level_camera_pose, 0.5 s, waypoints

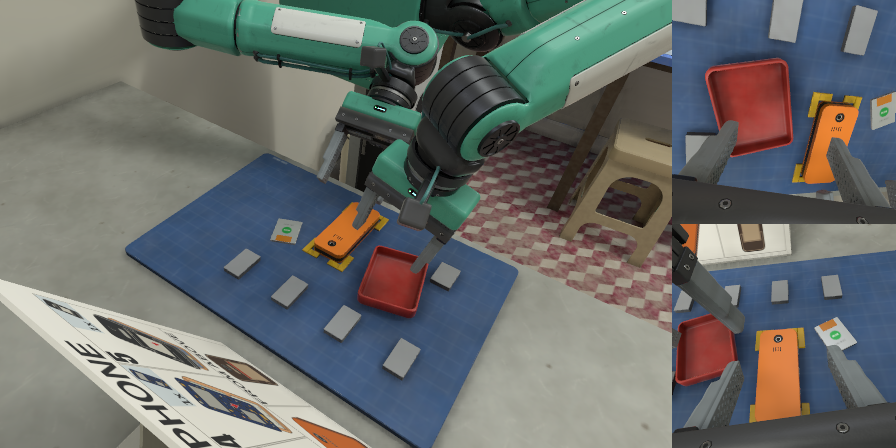R 45 387 503, -38 61 -69, -88 -1 47, 75. L 92 396 404, -21 97 15, -80 -26 54, 80. Camera 468, 4 68 73, 100 -6 0
R511597376462561431412499547075 L523599351479597515420474554080

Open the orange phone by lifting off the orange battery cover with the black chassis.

R515602375455558432417500555075
